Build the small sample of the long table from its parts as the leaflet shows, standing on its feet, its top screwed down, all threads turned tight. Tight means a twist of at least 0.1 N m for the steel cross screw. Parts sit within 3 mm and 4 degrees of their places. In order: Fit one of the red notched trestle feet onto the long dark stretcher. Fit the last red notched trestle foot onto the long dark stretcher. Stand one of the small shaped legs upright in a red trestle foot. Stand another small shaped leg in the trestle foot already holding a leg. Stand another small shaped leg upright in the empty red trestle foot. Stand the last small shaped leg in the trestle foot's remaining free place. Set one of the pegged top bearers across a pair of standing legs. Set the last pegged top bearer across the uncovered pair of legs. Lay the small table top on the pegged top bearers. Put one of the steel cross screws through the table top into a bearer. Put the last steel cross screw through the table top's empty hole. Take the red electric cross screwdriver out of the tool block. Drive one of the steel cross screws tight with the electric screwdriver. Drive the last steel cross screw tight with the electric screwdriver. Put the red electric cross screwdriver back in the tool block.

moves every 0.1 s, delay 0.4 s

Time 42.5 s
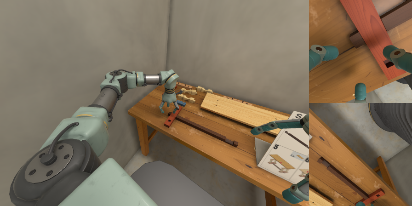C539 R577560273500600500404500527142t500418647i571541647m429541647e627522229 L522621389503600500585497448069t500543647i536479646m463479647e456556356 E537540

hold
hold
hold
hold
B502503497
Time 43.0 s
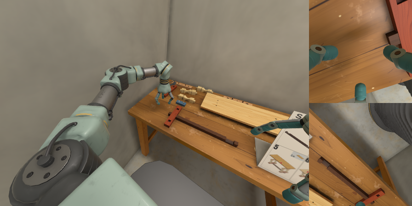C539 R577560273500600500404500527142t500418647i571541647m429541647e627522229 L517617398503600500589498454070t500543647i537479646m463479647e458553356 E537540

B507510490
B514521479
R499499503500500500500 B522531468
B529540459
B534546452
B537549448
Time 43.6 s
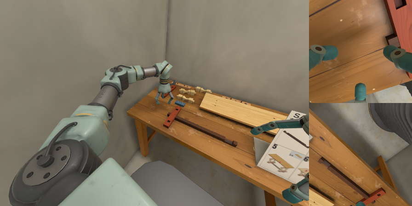C539 R577560274500600500404500527142t500418647i571541647m429541647e627522231 L517616399502600501589498453070t500543647i537479646m463479647e457553356 E537540

B538550446
R500499496 B537549448
B534546452
B529540458
B522532466
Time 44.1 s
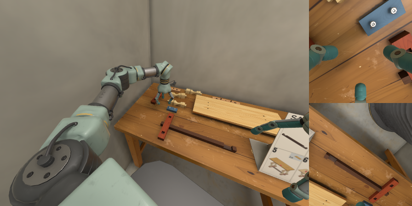C540 R578560274500600500404500527142t500418647i571541647m429541647e627522228 L518618398503600500589498454070t500543647i537479646m463479647e459553356 E537540

B515522477
B508511489
hold
hold
hold
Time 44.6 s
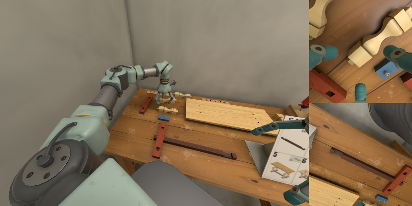C540 R577560272500600500404500527142t500418647i571541647m429541647e628522226 L518618397503600500589498454070t500543647i537479646m463479647e458553355 E537540

hold
hold
hold
hold
hold
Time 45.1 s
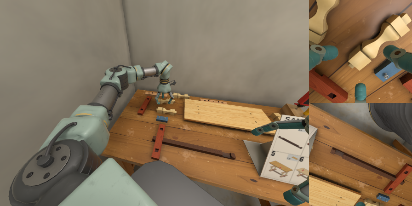C539 R577560273500600500404500527142t500418647i571541647m429541647e627522229 L517617398503600500589498454070t500543647i537479646m463479647e458553357 E537540

L494498501500499500500
L486499507500498500500
L471501516500496501500
L458503524500494501500
L446504531500493501500
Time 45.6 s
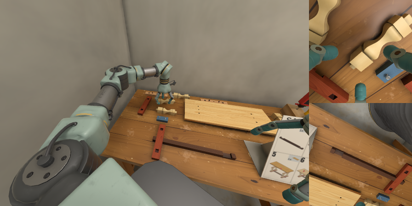C539 R577560273500600500404500527142t500418647i571541647m429541647e627522229 L516617399503600500589498454070t500543647i537479646m463479647e458553357 E537540

L440504535500492501500
L436504537500491501500
L438504536501491501500
L451503528501493501500
L467501518
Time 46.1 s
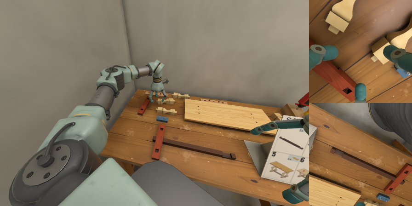C539 R577560273500600500404500527142t500418647i571541647m429541647e627522228 L498619410502600500592499462070t500543647i537479646m463479647e452553356 E537540

L483499508500498501500
hold
hold
hold
hold
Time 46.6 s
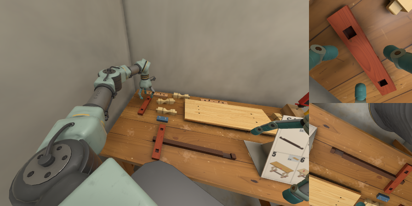C539 R577560273500600500404500527142t500418647i571541647m429541647e627522228 L482620419501600500595499469070t500543647i537479646m463479647e450555356 E537540

L499506499
L499514499
L498525499
L499531499
L499532498501499500500
L500529498
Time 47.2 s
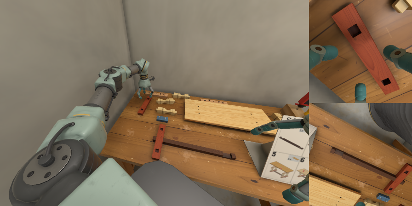C539 R577560273500600500404500527142t500418647i571541647m429541647e627522228 L482621420500600500595500469070t500543647i537479646m463479647e451556356 E537540

L500522498
L500515498
hold
hold
hold
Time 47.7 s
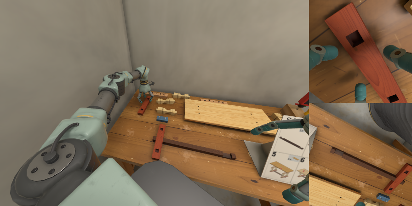C539 R577560273500600500404500527142t500418647i571541647m429541647e627522228 L481634420500600500595500470070t500543647i537479646m463479647e453563356 E537540

Lt500496500i497502500m504502500
Lt500495500i496502500
Lt500495500i496502500m504502500
Lt500495500i496502500m504503500
Lt500495500i496502500m504503500
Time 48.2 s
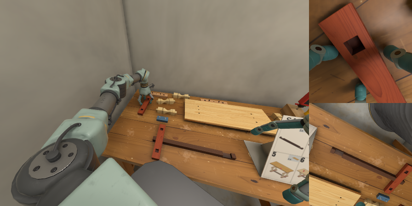C539 R577560273500600500404500527142t500418647i571541647m429541647e627522228 L481637420500600501595500470068t500542647i536479646m464479647e454564356 E537540

Lt500501500i496502500m504503500
Lt500502500i496503500m505502500
Lm500499500
Li496503500m499499500
hold
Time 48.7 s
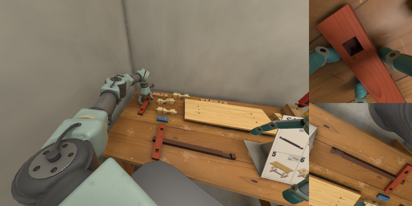C539 R577560273500600500404500527142t500418647i571541647m429541647e627522228 L481637420500600501595500470056t500537647i530482646m470483647e454564356 E537540

Li496503500
Li499501500
Lt500489497i489507495m513508495
Lt500478493i477514488m525515489
Lt500471488i470519481m532519482
Lt500471489i478518486m521516488
Lt500468486i487519490m511517492
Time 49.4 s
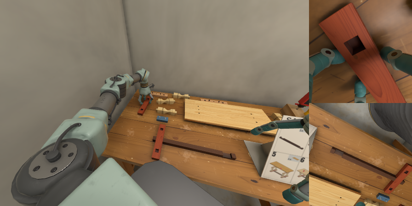C539 R577560273500600500404500527142t500418647i571541647m429541647e627522228 L481637420500600501595500470053t500538647i526485647m470482647e454564356 E537540

L500494497t500470489i487517490m511516491
L500489497
L500479497
L500470498
L499463498i490518489m512516489
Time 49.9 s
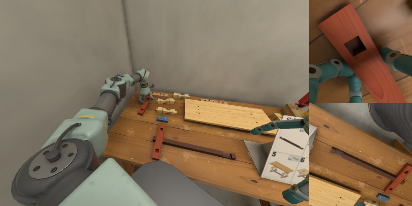C539 R577560273500600500404500527142t500418647i571541647m429541647e627522228 L481637420500600501595500470029t500536646i506486640m492486640e454564356 E537540

L500461497
L500467497
L500475497
hold
L500492498
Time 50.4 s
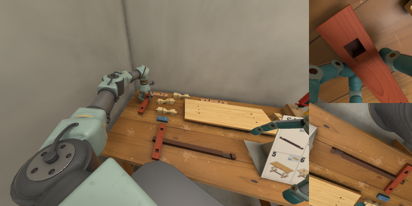C539 R577560273500600500404500527142t500418647i571541647m429541647e627522228 L481628420500600501595500470029t500536646i505486640m492486640e451558356 E537540

hold
hold
hold
Li491519489m512517489
hold
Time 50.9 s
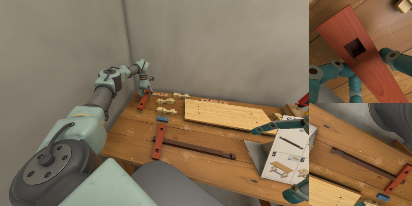C539 R577560273500600500404500527142t500418647i571541647m429541647e627522228 L481621420500600501595500470029t500536646i505486640m492486640e450555356 E537540

hold
L500498497
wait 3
E493502
E470507
E437515
Li491520490 E403523
E378530
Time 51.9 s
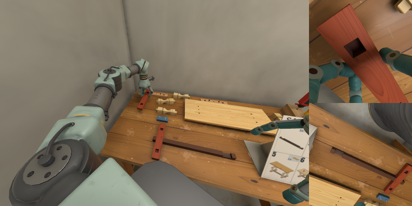C540 R577560274500600500403500526142t500418647i571541647m429541647e627522230 L479621420500600501596500472028t500536646i505486640m492486640e448554355 E537540

E368532
E375531
E397525
E432517
hold
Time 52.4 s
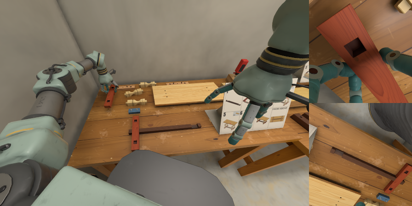C546 R547558306500600500402500478142t500418647i571541647m429541647e612520290 L393618389500600501598500519028t500536646i505486640m492487640e396552318 E509547

hold
hold
hold
Lt500470488i492521489m511518489
Li493521489m510518489
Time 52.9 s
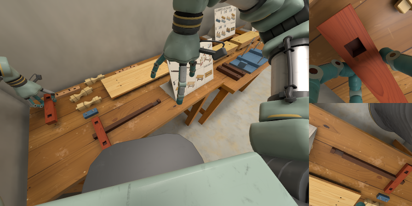C552 R517556319500600500417500444142t500418647i571541647m429541647e583518328 L343617341500600501585500553028t500536646i505486640m493487640e371551276 E488552

hold
L505497499
L511497499
L527497502
L547497505
L563497508500500499500
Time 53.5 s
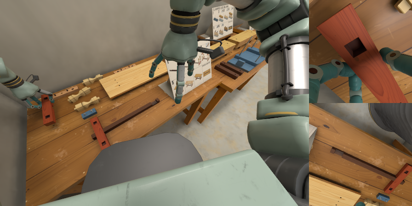C552 R516556319500600500417500444142t500418647i571541647m429541647e583518328 L343617340500600501584500554028t500536646i505487640m493487640e371550275 E488552

L571497509500499498500
L574498509
L574498509499499498500
L574498509
L574497509499500498500
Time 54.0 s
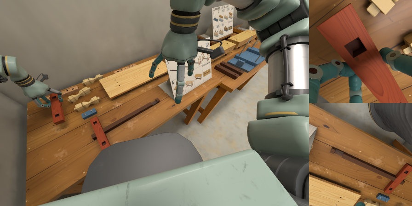C552 R516556319500600500417500444142t500418647i571541647m429541647e583518328 L363616343500600501584499554028t500536646i505487640m493487640e370550272 E488552

R501499499 L575497509499500498500e518506524
L574497509i493521490e521508527
L574498509500499498500
L574497510500499498500
L574498510500499498500
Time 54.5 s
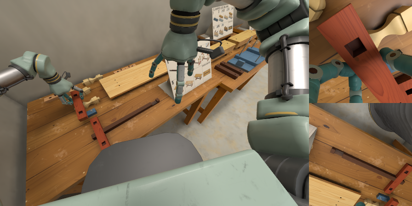C552 R516556319500600500417500444142t500418647i571541647m429541647e583518328 L392616347502600500584498555028t500536646i505487640m493487640e373550278 E488552

L574498510500500498500
L574497509500500498500
L574497509500500498500
L574497509499499498500
L573498509
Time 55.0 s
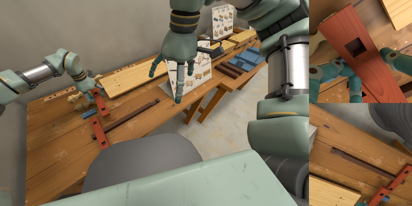C552 R516556319500600500417500444142t500418647i571541647m429541647e582518328 L422616352504600500583497555028t500536646i505487640m493487640e383553289 E488552

L573498509500499498500
L573498509500500498500i494522491
L573498509500500498500
L573498509
L573498509500500498500e562506523
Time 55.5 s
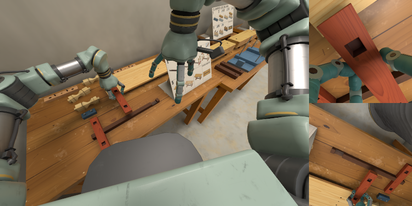C552 R516556319500600500417500444142t500418647i571541647m429541647e582518328 L448616356506600499583496556028t500536646i505487640m493487640e400554302 E488552

L573498509e564507519
L564504508500499498500
L552512506
L534520503
L517523501
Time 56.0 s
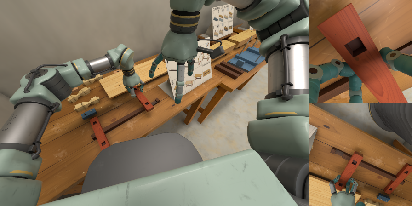C552 R516556319500600500417500444142t500418647i571541647m429541647e582518328 L480616360508600498582494556028t500537646i506487640m493487640e422555312 E488552

L506518500
L501510499
hold
hold
hold
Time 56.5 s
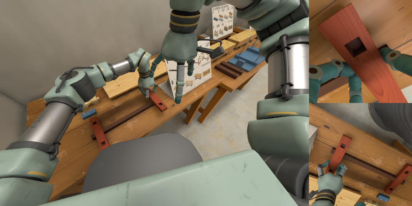C552 R516556319500600500417500444142t500418647i571541647m429541647e582518328 L492623362509600498582494557028t500537646i506487640m493487640e435560314 E488552

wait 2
L498498498
L496499499
hold
Li495522491
hold
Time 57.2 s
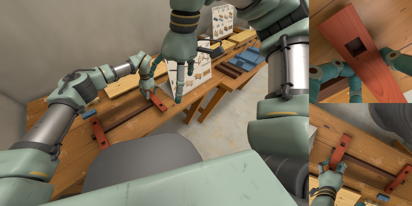C552 R516556319500600500417500444142t500418647i571541647m429541647e582518328 L492624362509600498582493557028t500537646i506487640m493487640e436561314 E488552

hold
L499499496501499504500
L499500494502498509500
L500501494503499510500
L501502496503499508500
L501503497
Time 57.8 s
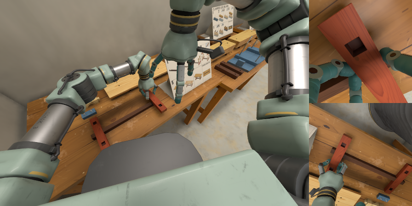C552 R516556319500600500417500444142t500418647i571541647m429541647e582518328 L491624362509600498582493557028t500537646i506487640m493487640e435561314 E488552

L500504498501500502500
L499503499
L498502499
L498500500
L497499501
